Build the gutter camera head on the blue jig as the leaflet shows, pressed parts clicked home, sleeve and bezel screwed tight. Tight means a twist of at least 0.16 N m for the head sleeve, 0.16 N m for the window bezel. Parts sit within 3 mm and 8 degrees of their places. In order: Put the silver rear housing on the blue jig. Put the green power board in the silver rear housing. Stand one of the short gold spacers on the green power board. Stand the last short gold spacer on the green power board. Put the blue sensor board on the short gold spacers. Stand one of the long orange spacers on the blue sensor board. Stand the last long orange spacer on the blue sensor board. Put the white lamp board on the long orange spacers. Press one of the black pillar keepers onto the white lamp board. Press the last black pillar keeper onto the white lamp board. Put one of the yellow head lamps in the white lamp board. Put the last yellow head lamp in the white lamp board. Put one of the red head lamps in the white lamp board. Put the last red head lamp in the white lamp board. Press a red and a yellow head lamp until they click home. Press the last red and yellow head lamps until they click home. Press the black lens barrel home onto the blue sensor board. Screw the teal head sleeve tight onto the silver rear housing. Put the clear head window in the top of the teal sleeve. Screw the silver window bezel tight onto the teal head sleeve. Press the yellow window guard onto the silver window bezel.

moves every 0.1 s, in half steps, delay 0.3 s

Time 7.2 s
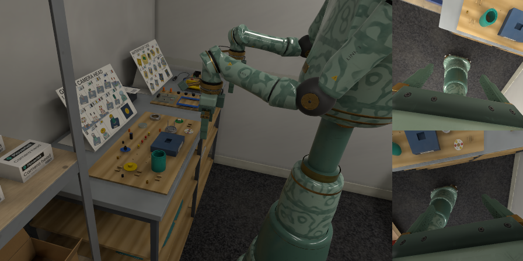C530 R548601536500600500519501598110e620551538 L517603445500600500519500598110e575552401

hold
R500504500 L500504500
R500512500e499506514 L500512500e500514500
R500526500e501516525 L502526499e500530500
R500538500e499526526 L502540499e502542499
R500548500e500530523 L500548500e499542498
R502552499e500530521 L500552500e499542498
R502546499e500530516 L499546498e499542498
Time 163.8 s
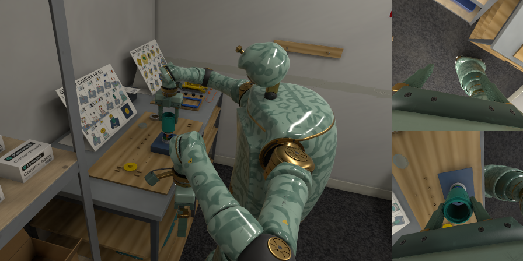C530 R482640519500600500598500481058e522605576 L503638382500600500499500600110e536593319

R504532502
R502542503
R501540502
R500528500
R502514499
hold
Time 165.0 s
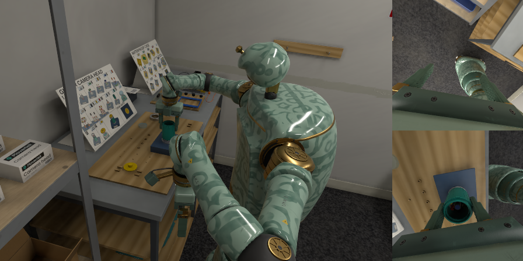C530 R482650520500600500598500481058e525611576 L503638382500600500499500600110e536593319

R503506501
R500508500
R500510500
R500500500500500500500
hold
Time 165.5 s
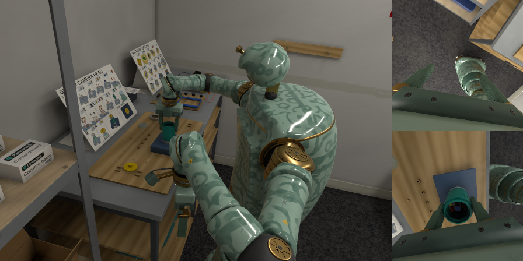C530 R482651520500600500598500481058e525612576 L503638382500600500499500600110e536593319

hold
hold
hold
hold
hold
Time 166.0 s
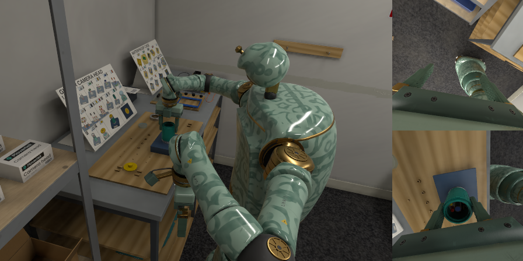C530 R482652520500600500598500481058e525612576 L502638382500600500499500600110e536593319

R501500502
R501502502
R500506500
R502506499
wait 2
R502502499499544498500
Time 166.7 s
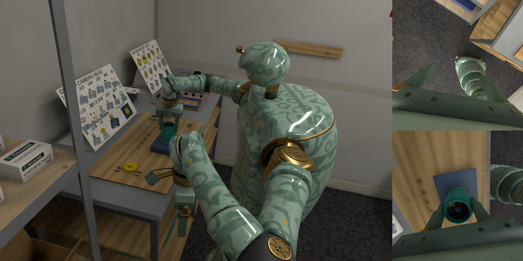C530 R482652520499600500598501481058e525612576 L503638382500600500499500600110e536593319

R502502499500588500500
R501502502500608500500
R501502502498610501500
R500502500501608502500
R500502500501608502500
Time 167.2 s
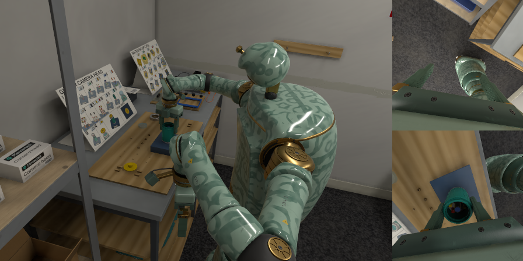C530 R482652520500600501588501452058e525611576 L503638382500600500499500600110e536593319

R498502501501608502500
R499502503501610502500
R499502503501610502500
R498502504501608502500
R498502504502608503500
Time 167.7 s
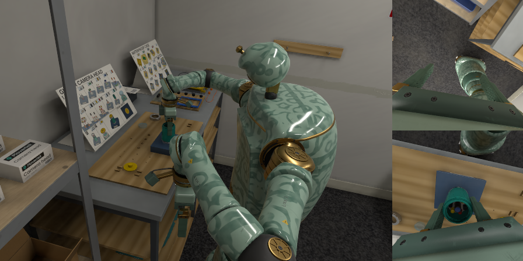C530 R482652519501600500508500400058e525606577 L503638382500600500499500600110e536593319

R499502505502610503500
R499502505503610501500
R500502504503608501500
R500502504503608501500
R500502504503608501500
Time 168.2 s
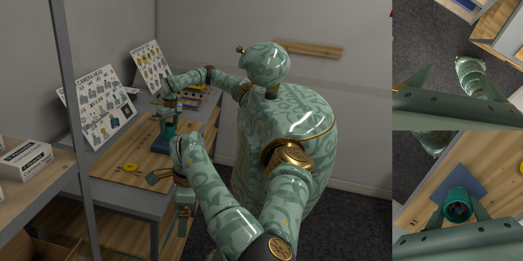C530 R482652519500600499420500440058e525602578 L503638382500600500499500600110e536593319

R500502504503610501500
R501502506503610501500
R501502506503608501500
R503502505502608499500
R503502505502608499500
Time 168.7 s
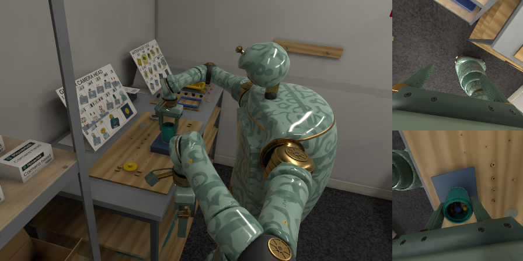C530 R482652519500600499406500534058e525599578 L503638382500600500499500600110e536593319

R503502505502610499500
R502502503503610498500
R504502502503608498500
R504502502502608499500
R504502502502608499500
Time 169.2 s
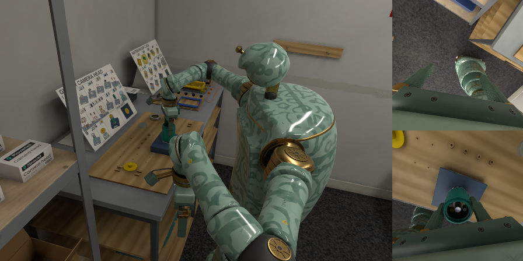C530 R482652519499600499478501598058e526596578 L502638382500600500499500600110e536593319

R504502502502608499500
R504502502502602499500
R504502502502564499500
R503502501502524499500
hold
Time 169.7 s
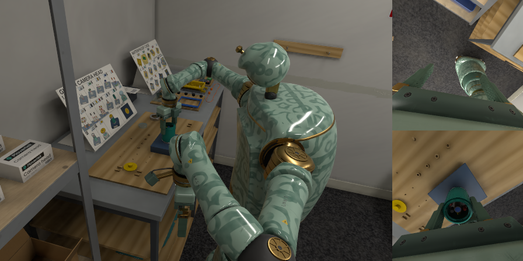C530 R482652520500600499570501572058e526592578 L503638382500600500499500600110e536593319

hold
R503500501502498499510
R503500501502492499509
R501498502502456499500
R500498500502418499500
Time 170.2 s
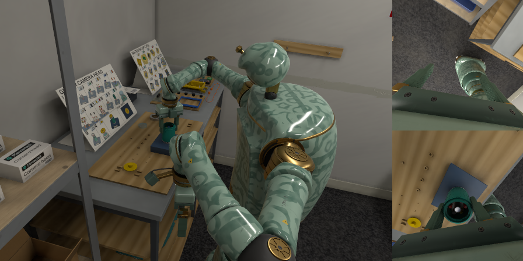C530 R482652520500600500588501548058e526591578 L503638382500600500499500600110e536593319

R500498500500400500500e501506502
R502500499500396500500
R503500501500396500500
R501500502500396500500
R500498500500396500500
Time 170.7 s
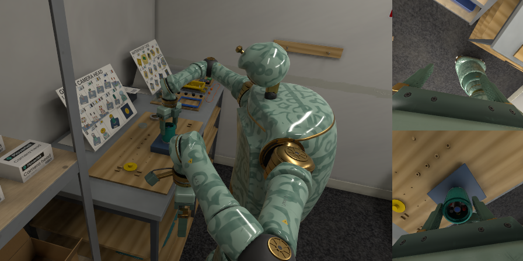C530 R482652520500600500554500584067e526593578 L503638382500600500499500600110e536593319

R500498500502396499500
R502500499502398499500
R500500500499398498500
R500500500499396498500
R501500502500396500500
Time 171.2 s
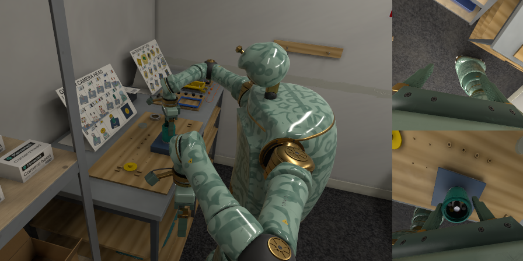C530 R482652520500600500462499592067e526596578 L503638382500600500499500600110e536593319

R502500499500396500500
R502500499500396500500
R500498500500396500500
R500498500500396500500
R500500500500396500500
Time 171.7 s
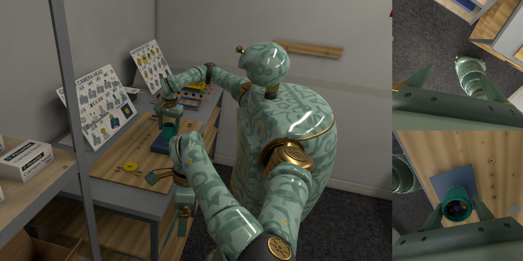C530 R482652520500600500402500522067e526600578 L503638382500600500499500600110e536593319

R502500499500396500500
R503500501500396500500
R501500502500396500500
R500500500500396500500
R500498500500396500500
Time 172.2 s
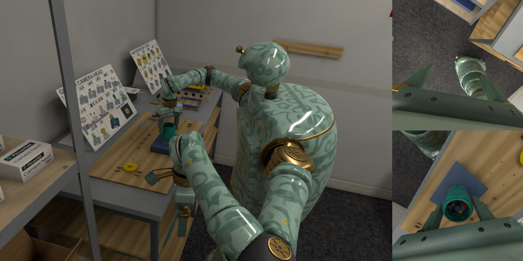C530 R482652520500600500426500433067e525603578 L503638382500600500499500600110e536593319

R500498500500398500500
R502500499500404500500
R503500501500438500500
hold
hold
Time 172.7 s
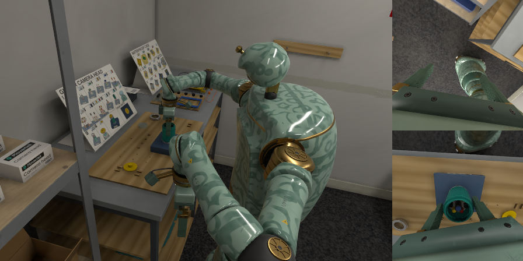C530 R482652520500600500513500401067e525607577 L503638382500600500499500600110e536593319

R500500500500500500481
hold
hold
hold
hold
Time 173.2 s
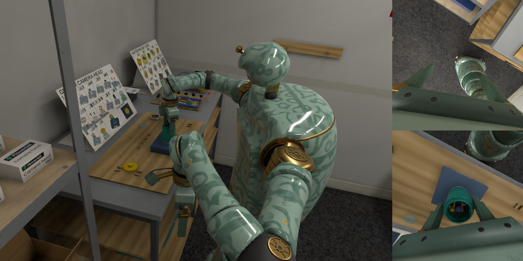C530 R482652520500600500539500408063e525609577 L503638382500600500499500600110e536593319

hold
R500500500500544500500
R500500500500586500500
R500500500501602502500
R501500502501604502500
R499500503501604502500
R499500503501604502500
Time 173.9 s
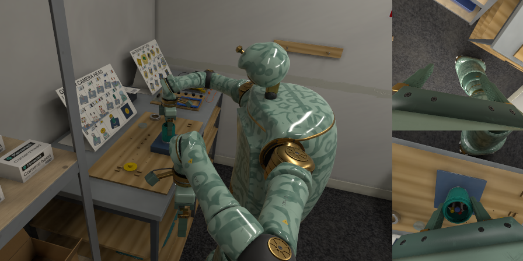C530 R482652520500600500510500400058e525607577 L503638382500600500499500600110e536593319

R499500503501604502500
R499500503501604502500
R499502503501604502500
R499502503503604501500
R499502503503604501500
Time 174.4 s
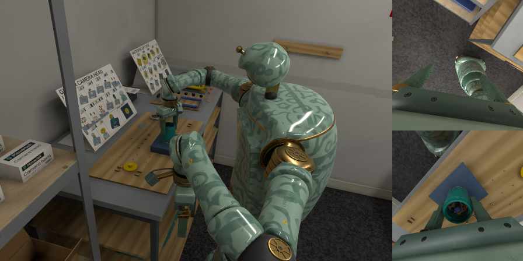C530 R482652519500600500424500435058e525603578 L503638382500600500499500600110e536593319

R500502504503604501500
R500500504503604501500
R500500504504604502500e500480500
R500500504504604502500
R500502504503604501500
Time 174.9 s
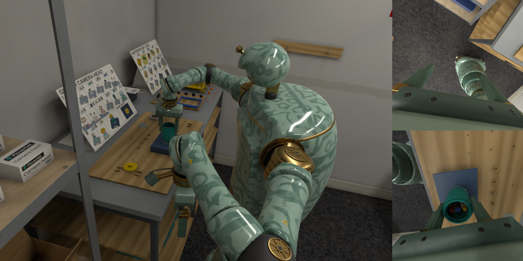C530 R482652519501600499403501524059e525600578 L503638382500600500499500600110e536593319

R500502504503604501500
R502502503503604501500
R502502503504604500500
R502502503503604498500
R502502503502604499500
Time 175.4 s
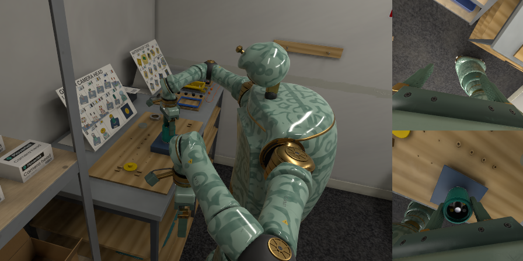C530 R482653519500600499465501594058e526596578 L503638382500600500499500600110e536593319

R503502505503604501500
R504500502503602498500
R504500502503596498500
R504500502502562499500
hold
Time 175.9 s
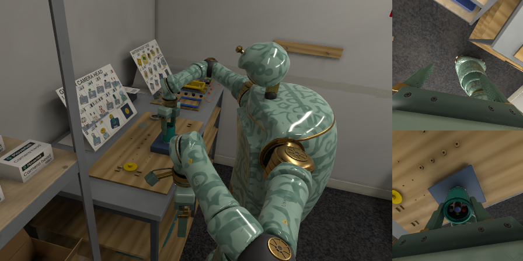C530 R482653519499600499556501583058e526593578 L503638382500600500499500600110e536593319

hold
hold
R501500502503500498510
R501498502503492498509
R502498503502456499500
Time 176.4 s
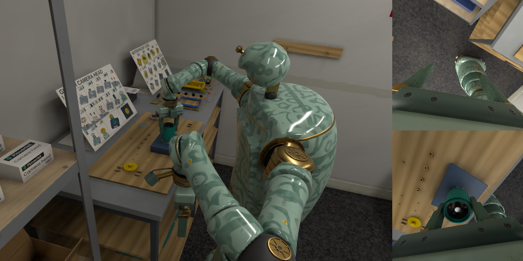C530 R482653520499600499587501548058e526591578 L502638382500600500499500600110e536593319

R503500501502418499500
R502500499502400499500
R502500499502396499500
R500500500499396498500
R500500500499396498500
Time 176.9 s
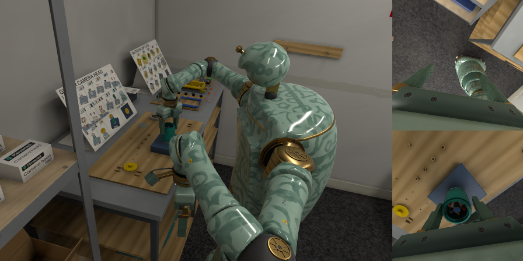C530 R482653520500600500562500579067e526592578 L503638382500600500499500600110e536593319

R500498500500396500500e501506502
R502498499500396500500
R502500499500396500500
R501500502500396500500
R501500502500396500500
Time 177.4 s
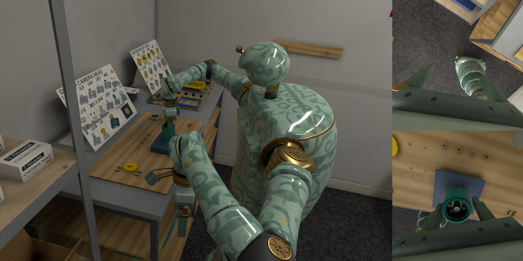C530 R482652520500600500471500596067e525595578 L503638382500600500499500600110e536593319

R500500500502396499500
R502500499502396499500
R500498500500398500500
R500498500500398500500
R501500502500396500500
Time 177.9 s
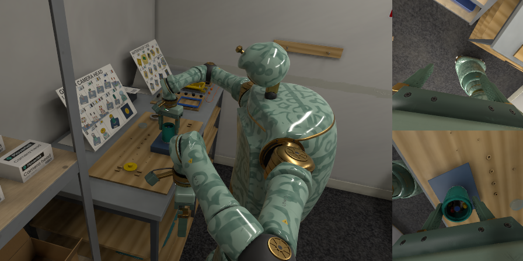C530 R482653520500600501405500531067e525599578 L503638382500600500499500600110e536593319

R502500499499396498500
R502500499500396500500
R500500500500396500500
R501500502500396500500
R500498500500396500500
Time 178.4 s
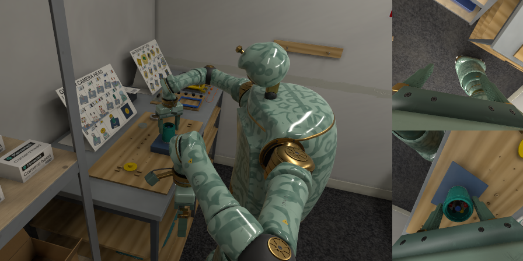C530 R482652520500600500420500440067e525602578 L503638382500600500499500600110e536593319

R502498499500396500500
R502500499500396500500
R501500502500404500500
R501500502500440500500
R500498500500478500500
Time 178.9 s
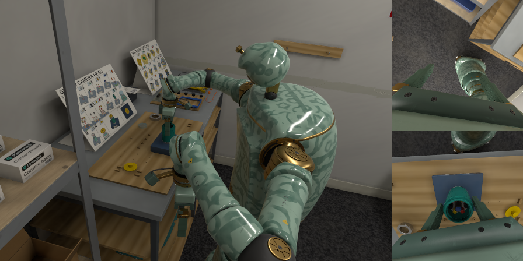C530 R482652520500600500503500400067e525606577 L503638382500600500499500600110e536593319

hold
R500500500500500500481
hold
R501500502
hold
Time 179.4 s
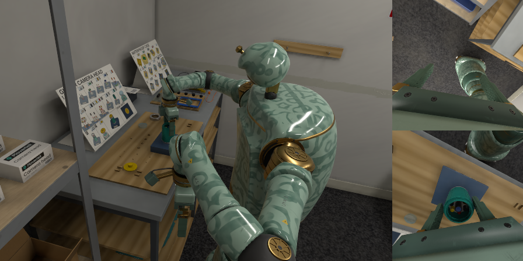C530 R482652520500600500539500408063e525608577 L503638382500600500499500600110e536593319

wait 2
R501500502502544499500
R501502502500586500500
R501502502500604500500
R501502502500604500500
R499502503502604499500
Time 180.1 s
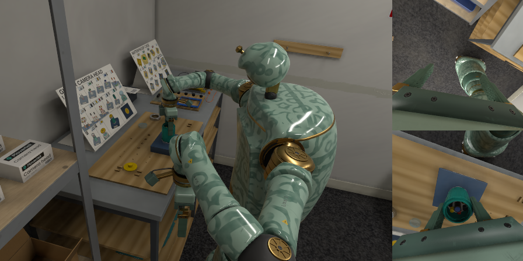C530 R482652520500600500519500402058e525608577 L503638382500600500499500600110e536593319

R499502503503604501500
R499502503501604502500
R499502503501604502500
R500502504501604502500
R500502504503604501500
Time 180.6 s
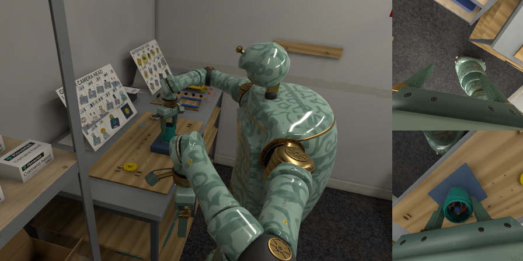C530 R482652519500600500431500428058e525604578 L503638382500600500499500600110e536593319

R500502504503604501500
R500502504503604501500
R500502504503604501500
R500502504503606501500
R502502503503604501500
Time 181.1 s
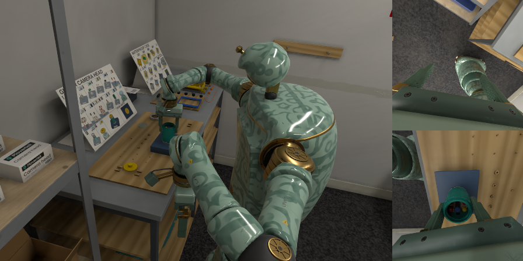C530 R482652519500600499401500515058e525600578 L503638382500600500499500600110e536593319

R502502503503604501500
R502502503503604501500e500480500
R502502503502604499500
R502502503502604499500
R502502503502604499500
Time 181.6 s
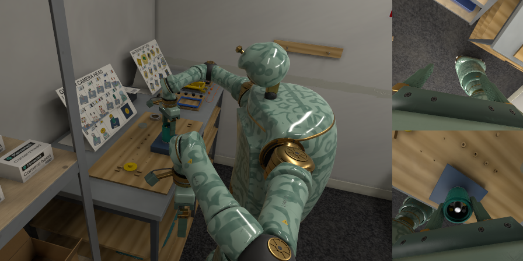C530 R482653519500600499456501590058e526597578 L502638382500600500499500600110e536593319

R504502502503604501500
R504502502503604498500
R504502502503604498500
R504502502502598499500
R504502502502562499500
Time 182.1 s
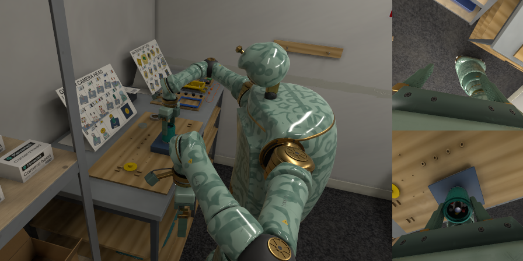C530 R482653519499600499548501588058e526593578 L503638382500600500499500600110e536593319

hold
hold
hold
R501500502502500499510
R501500502502500499509
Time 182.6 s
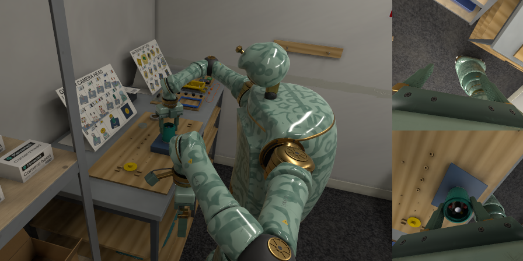C530 R482653520499600499587501549058e526591578 L503638382500600500499500600110e536593319

hold
R502498499
R502498499502476499500
R502498499502436499500
R501500502500408500500
R500500500500398500500
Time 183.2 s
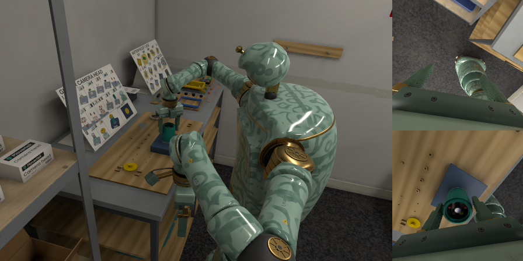C530 R482653520500600500587500549067e526591578 L503638382500600500499500600110e536593319

R500500500500396500500
R502500499502396499500
R501500502502396499500
R500498500499396498500
R500498500499398498500
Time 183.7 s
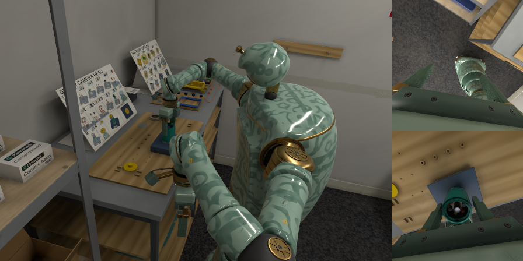C530 R482653520500600500528500596067e526594578 L503638382500600500499500600110e536593319

R502500499500396500500
R502500499500396500500
R501500502500396500500
R501500502500396500500
R503500501500396500500e499506498
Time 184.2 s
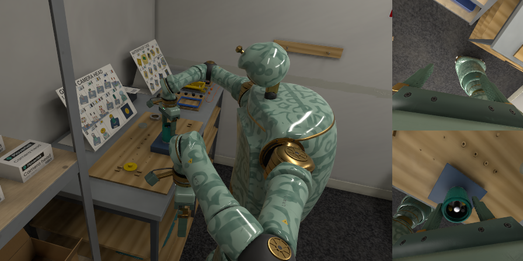C530 R482653520500600500437500578067e525598578 L503638382500600500499500600110e536593319

R502498499500398500500
R500498500500398500500
R500500500502396499500
R500500500500396500500
R500500500500396500500
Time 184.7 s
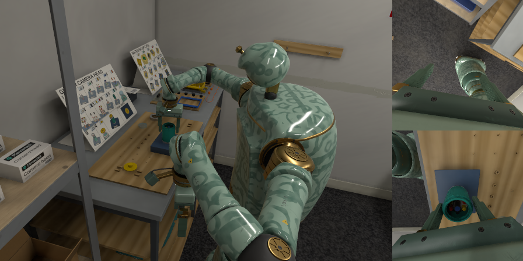C530 R482653520500600500400500494067e526600578 L503638382500600500499500600110e536593319

R502500499500396500500
R502500499500396500500
R500498500500398500500
R501498502500398500500
R501500502500396500500
